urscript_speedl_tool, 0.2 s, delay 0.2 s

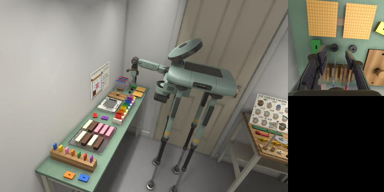R 7 846 1602, 4 100 -2, -21 -1 -98, 46. Base. Camera 947, 8 53 85, 99 -14 0

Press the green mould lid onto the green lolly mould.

speedl(in_tool([-0.007, -0.104, 0.084, 0.00, -0.06, -0.05]), a=5)
rq_move(157)
set_base([0.000, 0.000, 0.00])
